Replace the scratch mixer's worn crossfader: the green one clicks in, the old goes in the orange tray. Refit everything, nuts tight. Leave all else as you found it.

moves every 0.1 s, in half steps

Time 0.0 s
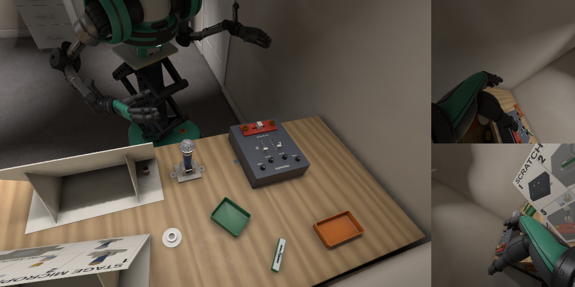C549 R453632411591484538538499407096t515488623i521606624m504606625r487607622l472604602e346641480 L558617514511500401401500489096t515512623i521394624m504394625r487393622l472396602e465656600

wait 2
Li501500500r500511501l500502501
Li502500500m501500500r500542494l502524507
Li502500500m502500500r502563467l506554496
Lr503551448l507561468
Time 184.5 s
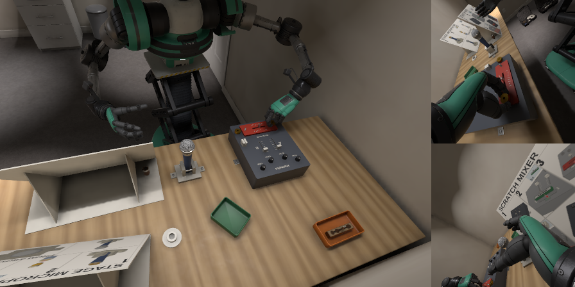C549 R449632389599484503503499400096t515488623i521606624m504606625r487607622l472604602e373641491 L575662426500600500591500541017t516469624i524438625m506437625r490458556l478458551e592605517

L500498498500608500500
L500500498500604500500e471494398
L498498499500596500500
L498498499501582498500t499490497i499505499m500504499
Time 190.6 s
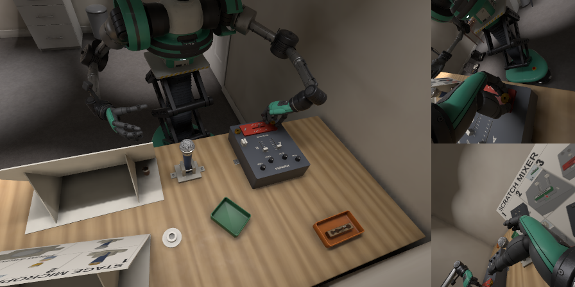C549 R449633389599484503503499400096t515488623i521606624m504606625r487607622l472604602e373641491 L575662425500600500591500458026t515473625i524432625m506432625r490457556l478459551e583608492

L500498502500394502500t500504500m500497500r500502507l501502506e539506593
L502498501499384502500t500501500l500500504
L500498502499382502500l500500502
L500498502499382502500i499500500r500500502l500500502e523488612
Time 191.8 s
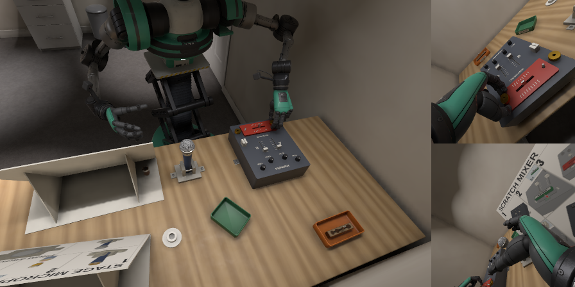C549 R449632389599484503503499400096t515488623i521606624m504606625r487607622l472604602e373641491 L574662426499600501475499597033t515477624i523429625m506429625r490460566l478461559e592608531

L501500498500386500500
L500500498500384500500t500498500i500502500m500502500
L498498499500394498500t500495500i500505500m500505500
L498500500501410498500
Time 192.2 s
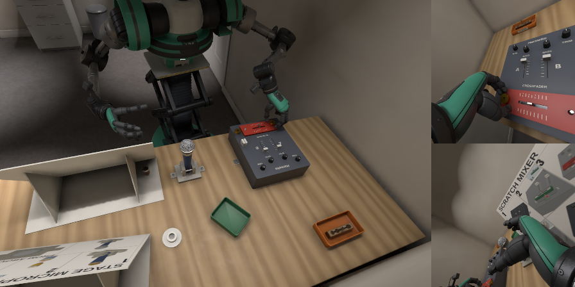C549 R449632389599484503503499400096t515488623i521606624m504606625r487607622l472604602e373641491 L574662425499600499413500549029t515475624i523431625m506431625r490460566l479461560e589618516

L499500502504432499500t500496500i500505500m500505500e478520435
L499500502504452499500t500496500i500505500m500505500
L500500500502472500500t500496500i500505500m500505500
Lt500499500i501500500m501500500
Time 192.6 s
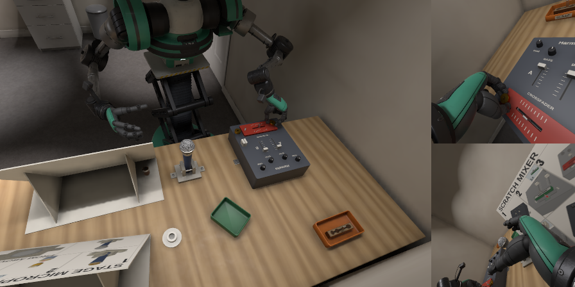C549 R449632389599484503503499400096t515488623i521606624m504606625r487607622l472604602e373641491 L574662426500600499401500513020t515471624i524436626m506436626r490460566l479461560e585621506

Lt501495499i500502499m500503499
Lt501488496i499505498m500506497r500500497l501500498
Lt502483495i498509497m499509496
Lt502485495r500500497l501500497
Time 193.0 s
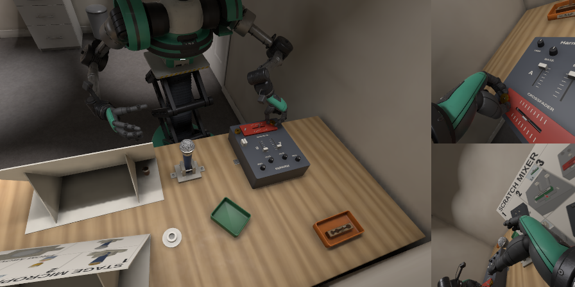C549 R449632389599484503503499400096t515488623i521606624m504606625r487607622l472604602e373641491 L574662426500600500401500512018t515469624i524437625m506437625r490460563l479461558e585621506

L500498500500520500500t501485496m500509497r500500497l501500497
L500498500500560500500t501490497i499506498m500506498
L500498502500594500500i499506499r500500497l500500498
L500498502500606498500t500489497r500500497l500500498e530458591
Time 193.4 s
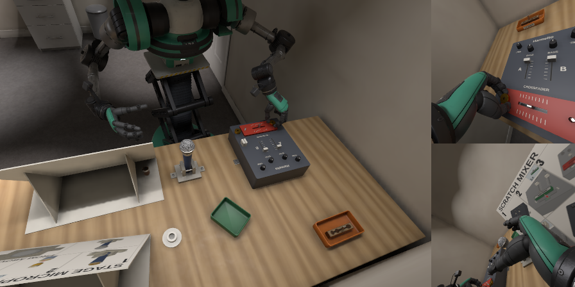C549 R449632389599484503503499400096t515488623i521606624m504606625r487607622l472604602e373641491 L574662426500600501418499557018t516470624i523437625m506437625r491460560l479461555e588618516

L500498500500606498500t500486496i499507498m500507497l500500498
L502496500500606500500t499485495i499508497r499499498l500499498
L502496500498604500500t499484495m500507497
L502496500496598501500l500499499e505468536
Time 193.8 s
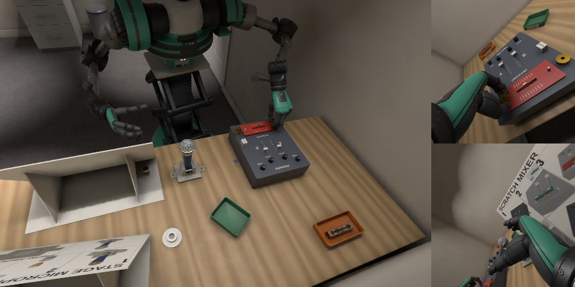C549 R449632389599484503503499400096t515488623i521606624m504606625r487607622l472604602e373641491 L574662426500600501481499598017t516470624i523437625m506437625r490460558l479460552e592610530

L501496498498592500500r500499499l500499499
L501496498498588500500
L501496498498588500500
L501496498498594500500i499508498r500499499l500499499
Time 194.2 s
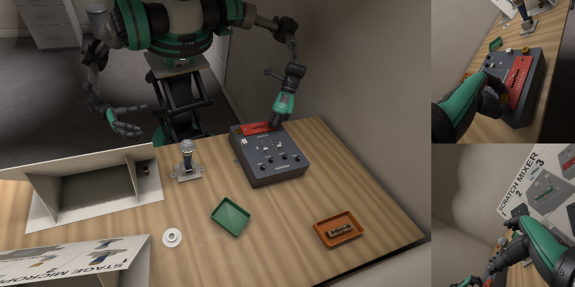C549 R449632389599484503503499400096t515488623i521606624m504606625r487607622l472604602e373641491 L574662426501600501545499589017t516469624i524437625m506438625r490459557l478459552e592608530

L501496498500600500500e498514439
L501498498500606502500
L500498498500608502500r499498499
L500498498500608500500
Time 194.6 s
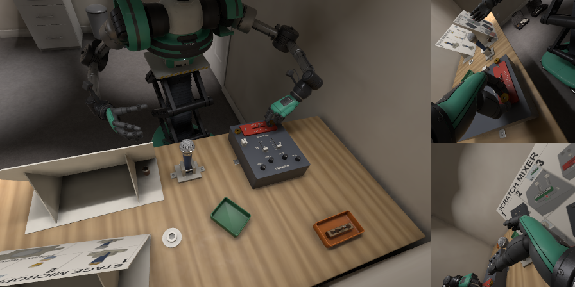C549 R449632389599484503503499400096t515488623i521606624m504606625r487607622l472604602e373641491 L575662426500600500594500533017t516469624i524437625m506437625r490457556l478458551e591612515

L498498500500608500500e475492397
L498498500500602500500
L500498500502590500500t499486496
L498498500502574500500t500493498i499504499m500503499
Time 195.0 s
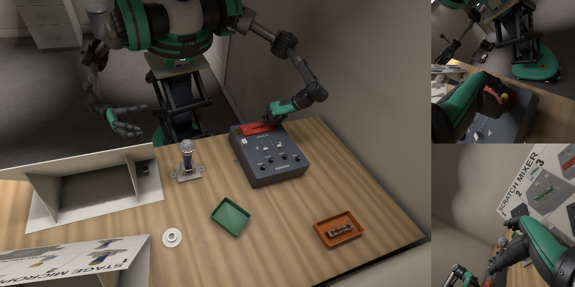C549 R449633389599484503503499400096t515488623i521606624m504606625r487607622l472604602e373641491 L575662426499600499593500464017t516469624i524437625m506437625r489457556l478458551e585610496

L498498500501556498500t500501500i500499500m500500501e479486454
L500498500501534498500m500499500
L500498500502514500500t500501500i500498500m500498500
L500500500502496500500t500502500i500498500m500498499
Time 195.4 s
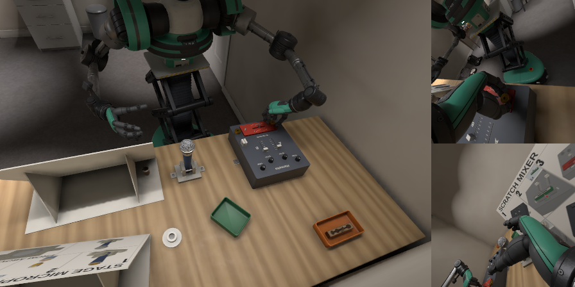C549 R449632389599484503503499400096t515488623i521606624m504606625r487607622l472604602e373641491 L575662426500600500584500446021t516472624i524435625m506436625r489457556l478458551e582609489

L500500500500480500500t500503500i500497500m500496500
L500500502500448500500t499505500i500495500m500494500r500501502l500501501
L500498502500412500500r500502506l501502505
L500498502500390500500r500502504l501501504e540506597
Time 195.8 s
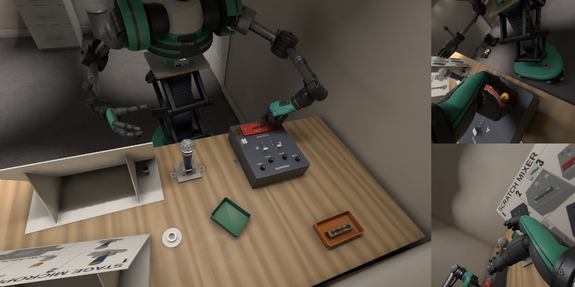C549 R449633389599484503503499400096t515488623i521606624m504606625r487607622l472604602e373641491 L575662425501600500600499490031t515476624i524430625m506430625r490458559l478460554e585611498

L500496502499384502500r500501507l501502504
L500498502499382502500r500501505l501501504
L500498500499382502500m501500500r500501505l500501504
L498496500499388502500r500500502l500500502e514476591
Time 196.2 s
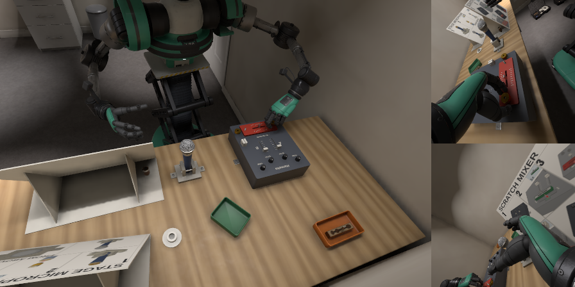C549 R449632389599484503503499400096t515488623i521606624m504606625r487607622l472604602e373641491 L575662426501600501573498569032t515477624i524430625m506429625r490460565l478461559e592610520

L498498500497400503500l500500501
L498498500496408501500
L498498500498410500500
L498498499498412500500e496508519
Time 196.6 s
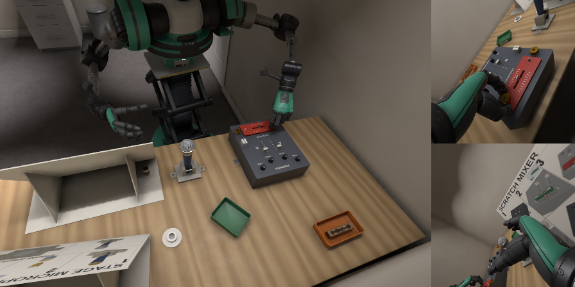C549 R449632389599484503503499400096t515488623i521606624m504606625r487607622l472604602e373641491 L574662426500600501513499599032t515477624i524430625m507429625r490459566l478461559e593606531

L498500499498410500500e490538502
L498500500500398500500e487556480
L500500500500386500500
L501498498500382500500
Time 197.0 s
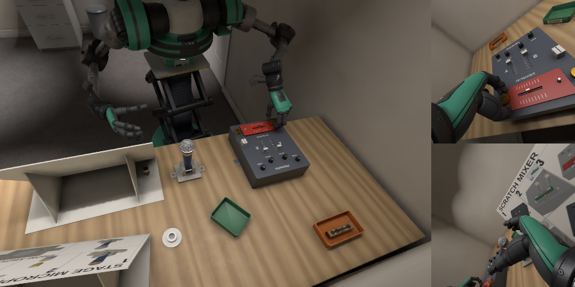C549 R449632389599484503503499400096t515488623i521606624m504606625r487607622l472604602e373641491 L574662426499600500441499580032t515477624i524430625m507429625r490459566l478461559e590615528

L500498498500386500500t500497500i500505500m500504500
L498500500500400500500t500496500m500505500e475538413
L498500500501418498500i500505500
L498500500504440499500t500497500i500505500m500505500
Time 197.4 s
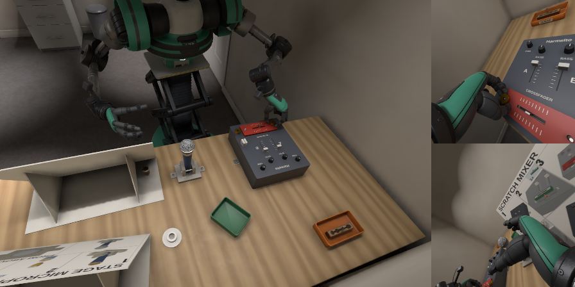C549 R449633389599484503503499400096t515488623i521606624m504606625r487607622l472604602e373641491 L574662425500600499403500525023t515473624i524435625m507434625r490459566l478461559e585623511

L498500500502460500500t500497500i500505500m500505500
L500500502502480500500t500497500i500506500m499500500
Lt500496501i499500500
Lt500499500i499503499m500502499
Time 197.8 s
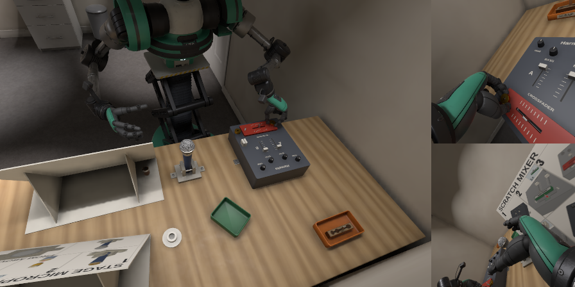C549 R449632389599484503503499400096t515488623i521606624m504606625r487607622l472604602e373641491 L574662425500600500401500512020t515471625i524437626m506435625r490459566l478461559e583625506

Lt500492498i499506498m500506499r500500499l501499499
L500500500500518500500t500494498r500500497l501499497
L500500500500560500500t500492497
L500500500500598498500t501490497i499507498m500505498r500500497l501500497e535460586
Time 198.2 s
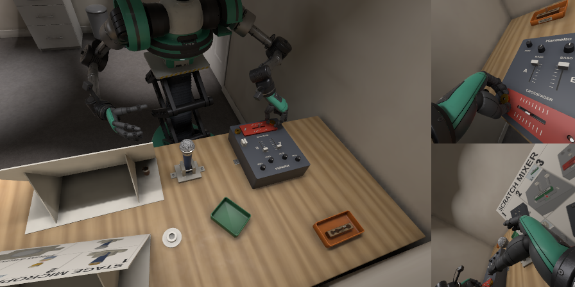C549 R449633389599484503503499400096t515488623i521606624m504606625r487607622l472604602e373641491 L574662425500600500408500540018t515471624i524439626m506438625r490459563l479460556e585624511

L500498502500614498500t501488497m500505498r500500497l500500498
L500498502500614500500t501486496i498507498m500506498l500500498
L500498500500612500500t501485495i498508497m500506497r500500497l500500498
L500498500498610500500t500484495i498509497m500507497l500499498e513454554
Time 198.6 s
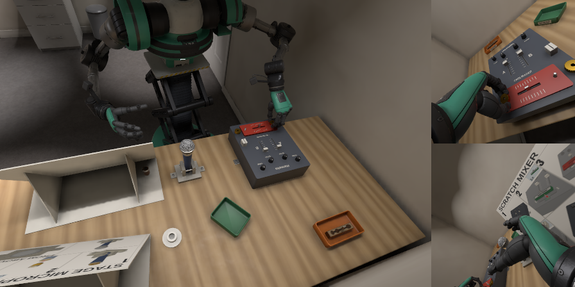C549 R449632389599484503503499400096t515488623i521606624m504606625r487607622l472604602e373641491 L574663426501600502468498595017t516470624i524439625m506438625r490460560l479460554e591614529

L500498502496602501500r500499497l500499498
L502496501496594501500l500499498
L502498500498592500500
L502498500500592500500r500499498l500499499
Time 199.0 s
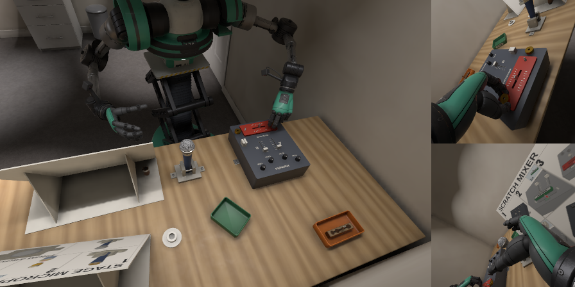C549 R449632389599484503503499400096t515488623i521606624m504606625r487607622l472604602e373641491 L574663426501600501537499593017t515470624i524439626m506438625r490459557l478459552e592610531

L502498500500594500500
L504498499500604500500
L502498500500610500500
L502498500500606502500e483506403
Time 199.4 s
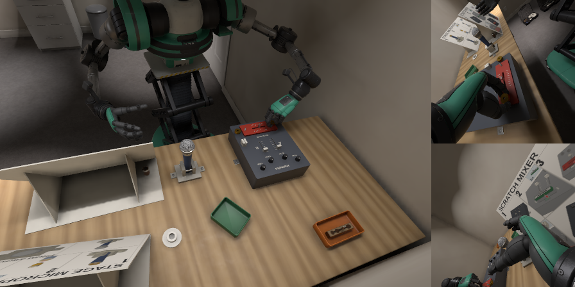C549 R449632389599484503503499400096t515488623i521606624m504606625r487607622l472604602e373641491 L574663426501600500591500542017t516470624i524438626m506438625r490458556l478458551e590614518

L502498500500598502500
L500498500500590500500e479486412
L500498500501584498500
L500498500501576498500
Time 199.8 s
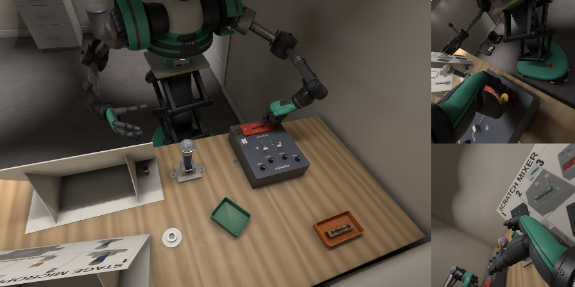C549 R449632389599484503503499400096t515488623i521606624m504606625r487607622l472604602e373641491 L575662426500600500598500479016t520469624i524438626m506438625r490458556l478458551e586612500

L500500500501566498500t497491497i499507498m500504498r500499500
L500500500502556500500t498498500i500501500m500501500r500499500
L500498500502542500500t498501500i500499500m500499500r500501500e488484466
L500498500500522500500t498502500i500498500m500498500r500501500
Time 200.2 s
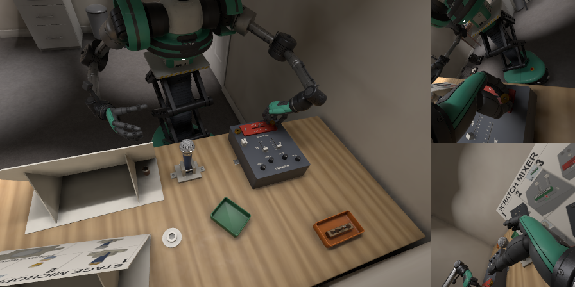C549 R449633389599484503503499400096t515488623i521606624m504606625r487607622l472604602e373641491 L575662426500600500584500446019t520471624i524436626m506437625r490458556l478458551e581610490

Lt498502500i500498500m500498500
Lt499502500i500498500m500498500
Lt498506500i500493500m500493500r500501502l500501501
L500500500t498505500r500502503l500500503
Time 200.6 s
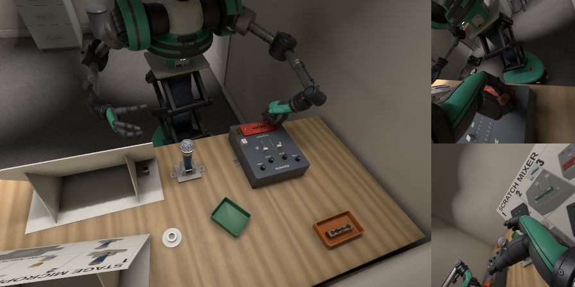C549 R449632389599484503503499400096t515488623i521606624m504606625r487607622l472604602e373641491 L575662426499600500584500445029t518475624i524431626m506432625r490459557l478459552e581610489

Lt497503500i500496499r500501506l500501503
Lt498501500l501502506
L498488500500498498500r500500503e504488501
L496472501500496498500t499501500r500500502l500500503e510474506
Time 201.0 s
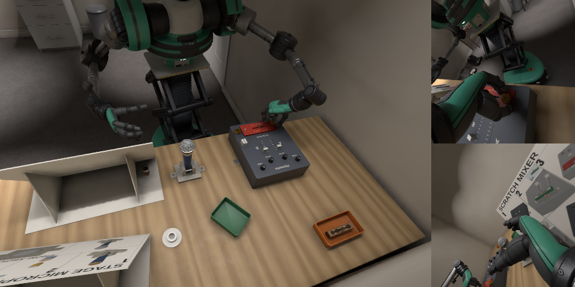C549 R449632389599484503503499400096t515488623i521606624m504606625r487607622l472604602e373641491 L575661426500600500584500446033t516477624i524429625m506429625r490460563l479461558e582609490

L491466498500484500500r500500502l500500502e511478510
L482474494500466502500r500500502e512494518
L471486489500442502500r500500502e519506537
L459494485500420500500e526512556
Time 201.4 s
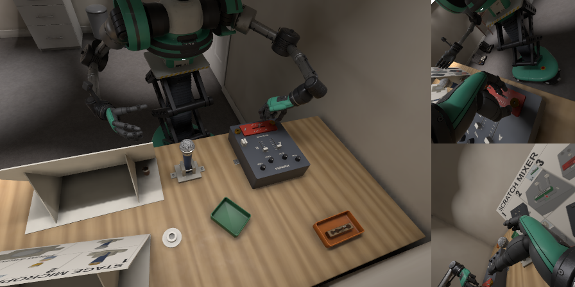C549 R449633389599484503503499400096t515488623i521606624m504606625r487607622l472604602e373641491 L570656424501600500597500475034t515478624i524429625m506429625r490460565l478461559e585607494

L451498483500404500500r500500501e528512572
L446496482499396502500e527506580
L444498483499392502500e523500579
L444500483499392502500e519494570
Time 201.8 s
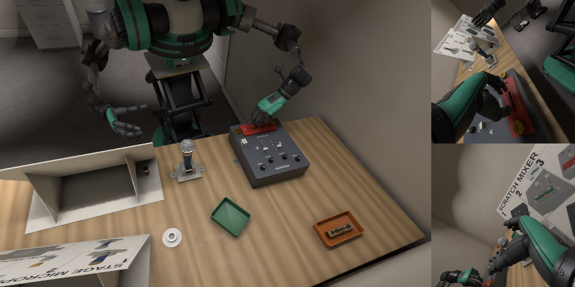C549 R449632389599484503503499400096t515488623i521606624m504606625r487607622l472604602e373641491 L558656420501600501587498550034t515478624i524429625m506429625r490460566l478461559e590608509

L446498482497402503500
L451498483497412503500
L455498484498416500500
L454500486498416500500e494520493
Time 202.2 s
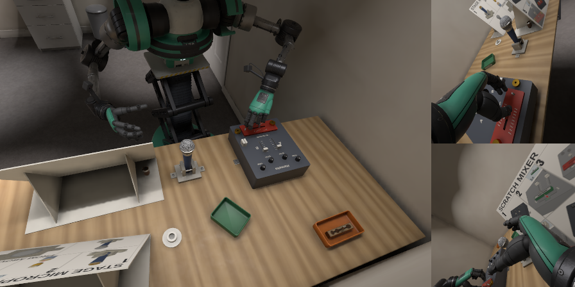C549 R449632389599484503503499400096t515488623i521606624m504606625r487607622l472604602e373641491 L548656417500600501539499592034t515478624i524429625m506429625r490460566l478461559e592606515

L451500485498416500500e479558474
L455500484498416500500e470568454
L461500483498418500500e467552440
L468504485498434499500
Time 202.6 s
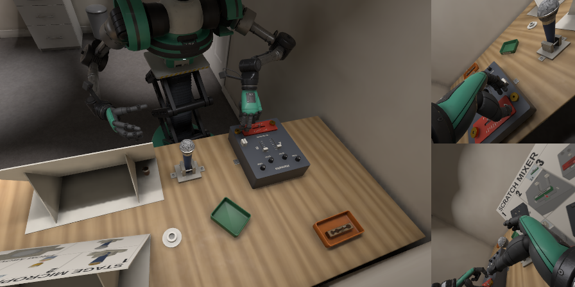C549 R449632389599484503503499400096t515488623i521606624m504606625r487607622l472604602e373641491 L539656413499600500480500598034t515478624i524429625m506429625r490460566l478461559e587617507

L479512491500460498500
L491516496500480498500
L498508500
hold
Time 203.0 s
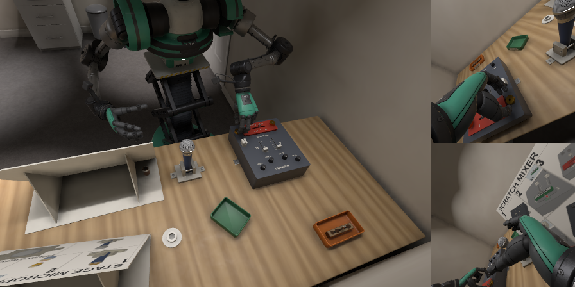C549 R449632389599484503503499400096t515488623i521606624m504606625r487607622l472604602e373641491 L537658413500600499467500595034t515478624i524429625m506429625r490460566l478461559e584621502

hold
hold
L498508499
L495518497
L496520499
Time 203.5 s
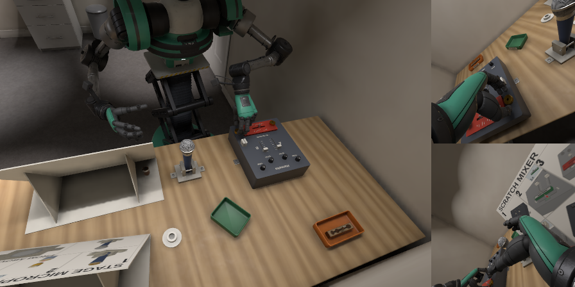C549 R449632389599484503503499400096t515488623i521606624m504606625r487607622l472604602e373641491 L536661412500600500467500595034t515478624i524429625m506429625r490460566l478461559e583621502

L498516500t500498500i499502500m500502500
L500514500t500496500i499504500m500505500
L500514500t500496500i500504500
L500508500t500496500i500504500m500505500
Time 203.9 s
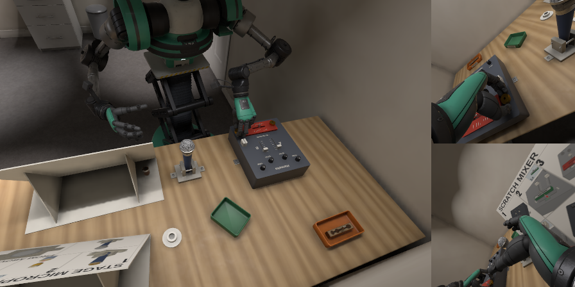C549 R449632389599484503503499400096t515488623i521606624m504606625r487607622l472604602e373641491 L536664413500600500468500595026t515474624i524433625m506433625r490460566l478461559e583623502

Lt500496500i500504500m500505500
Li500504500m500505500
Lt500496500i500504500m500505500
Lt500501500i500504500m500499500
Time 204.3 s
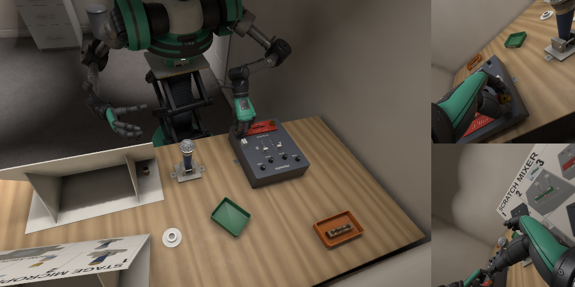C549 R449632389599484503503499400096t515488623i521606624m504606625r487607622l472604602e373641491 L536664412500600500468500595020t516472625i524437625m506437626r490460566l478461559e583623502

Lt499500500i500500501m500501500
Lt500493498i499502499m500504498r500500499
Lt501486496i499504498m500507497r500500497l501500497
Lt501488497m500505498
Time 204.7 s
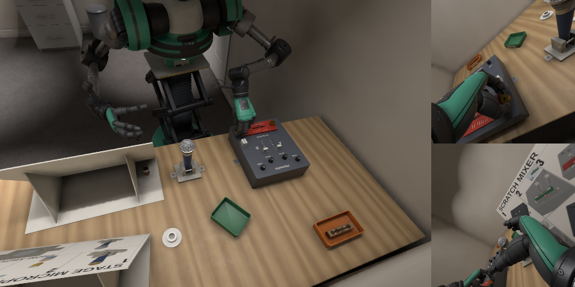C549 R449632389599484503503499400096t515488623i521606624m504606625r487607622l472604602e373641491 L536664412500600500468500595018t516471624i523437625m506438625r490460564l479461558e583623502

Lt501488497i500505499m500506498r500500497
L500496500r500500497l501499498
L500484500t500489497l501499498
L500472500i499505498r500500497l500500498
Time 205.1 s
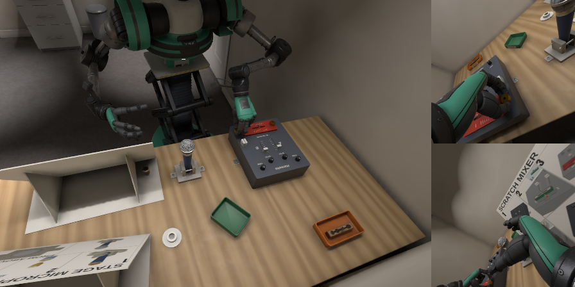C549 R449632389599484503503499400096t515488623i521606624m504606625r487607622l472604602e373641491 L536662412500600500467500595017t516470624i524438625m506438625r490460561l479460555e583623502

L500464500r500500497l500500498
L500460502500496500500
L505464503502484500500r500499498l500499498
L509472504500472502500
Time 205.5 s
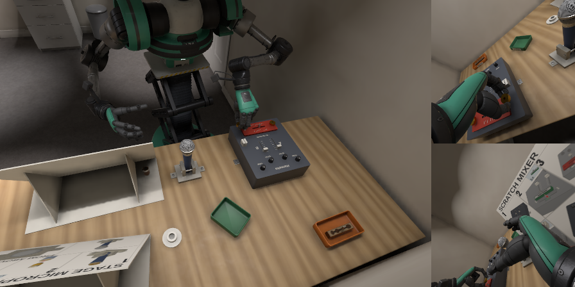C549 R449632389599484503503499400096t515488623i521606624m504606625r487607622l472604602e373641491 L537654413500600500460500592017t516470624i524438625m506438625r491460558l479460552e583620500

L516486506500452502500m500507497l500499498e490498476
L523496509502434500500r499499499e481504465
L527500510502424500500t501488497i499506498l500499499e474510459
L525500510500422500500t501486496i499507498m500508497r499499499e470514460
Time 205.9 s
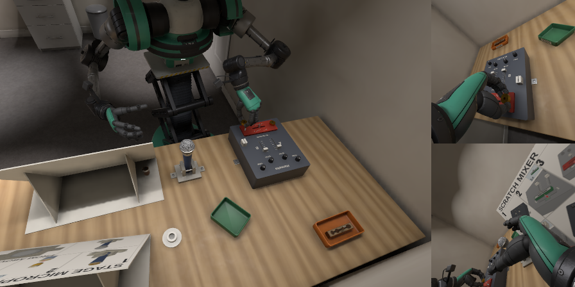C549 R449632389599484503503499400096t515488623i521606624m504606625r487607622l472604602e373641491 L542653415500600500422500563017t516470624i524438625m506438625r490459557l478458551e579621494

L521500509500438500500t501484496r500498499e476510467
L514500505502458500500t501484495e488494476
L507500502502478500500i498507498e496488484
Lm499509496
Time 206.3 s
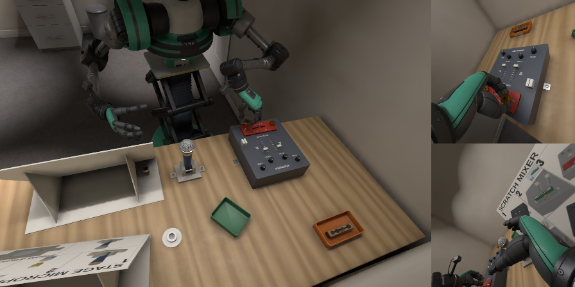C549 R449632389599484503503499400096t515488623i521606624m504606625r487607622l472604602e373641491 L545653416500600500408500540017t516470624i524438625m507438625r490457556l478458551e576621489

hold
hold
L502514500
L502526500
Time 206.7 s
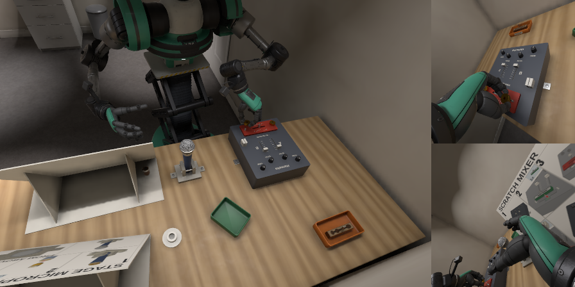C549 R449632389599484503503499400096t515488623i521606624m504606625r487607622l472604602e373641491 L545655416500600500408500540017t516470624i523437625m506438625r490457556l478458551e576621489

L502528500
L502520500
L500514500
L500512500
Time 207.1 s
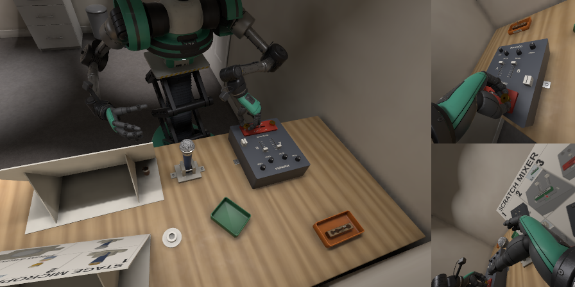C549 R449632389599484503503499400096t515488623i521606624m504606625r487607622l472604602e373641491 L545659415500600500408500540017t516469624i523437625m506438625r490457556l478458551e576623490

hold
hold
hold
L500500500
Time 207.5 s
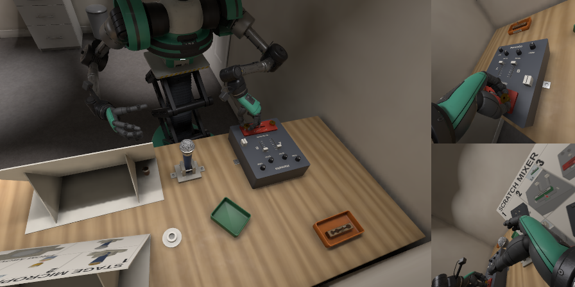C549 R449632389599484503503499400096t515488623i521606624m504606625r487607622l472604602e373641491 L545659415500600500408500540017t516469624i523437625m506438625r490457556l478458551e576623490

L499494502
L498494500
L498498499
L498506500t499485496m500508497
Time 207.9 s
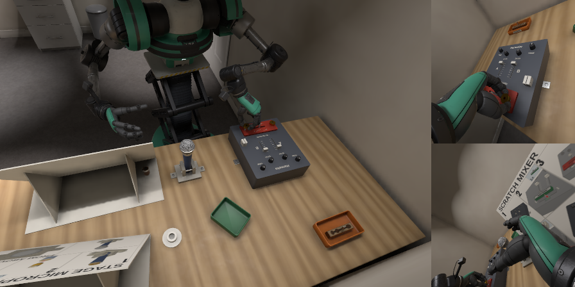C549 R449632389599484503503499400096t515488623i521606624m504606625r487607622l472604602e373641491 L545659415500600500408500540017t516470624i523437625m506438625r490457556l478458551e576623490

L500510500
L500506500
L500502500
hold
hold
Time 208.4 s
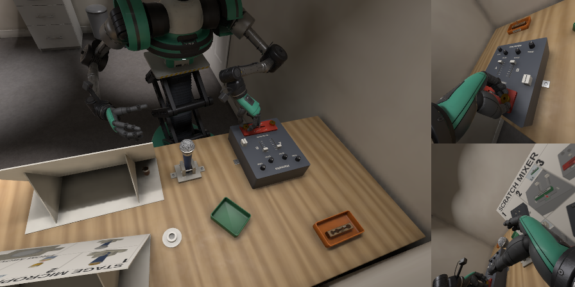C549 R449632389599484503503499400096t515488623i521606624m504606625r487607622l472604602e373641491 L545660415500600500408500540017t515470624i523438625m506438625r490457556l478458551e576624490

L500504500
L500510500500502500500
L500508500500522500500
L502502500500546500500e531482536
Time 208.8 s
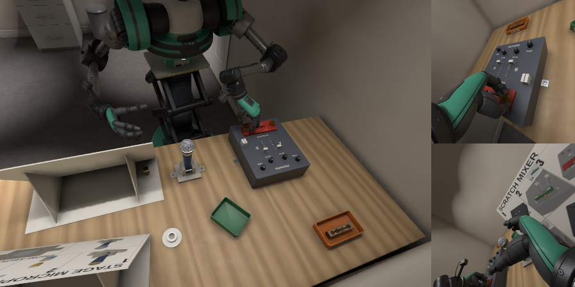C549 R449632389599484503503499400096t515488623i521606624m504606625r487607622l472604602e373641491 L545661415500600500411500545017t515470624i523438625m506438625r490457556l478458551e577624492

L502502500500576500500
L502502500500600498500
L502500500498614499500e550462587
L502500500498616500500t501483495
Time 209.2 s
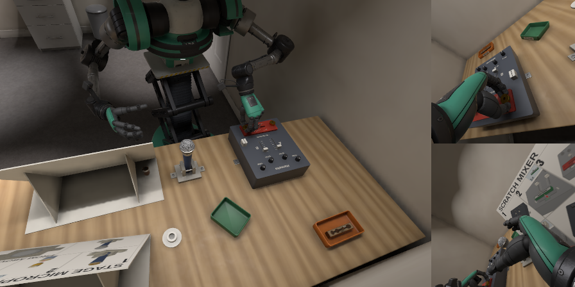C549 R449632389599484503503499400096t515488623i521606624m504606625r487607622l472604602e373641491 L545662415501600501458499591017t515471624i523438625m506439625r490457556l478458551e586617506

L502500500500610500500
L502500500500606500500e522448532
L502500500498602500500e516442508
L504500499499594502500
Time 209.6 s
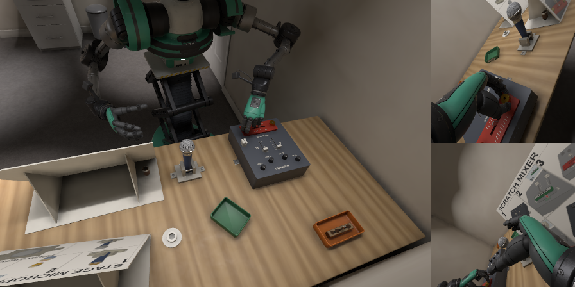C549 R449632389599484503503499400096t515488623i521606624m504606625r487607622l472604602e373641491 L545662415501600501535498594017t516470624i523438625m506439625r490457556l478458551e591608513

L504500499499592502500
L503500497499596502500
L501500498498600500500
L502500500500606500500t498485495m500507498e472508425
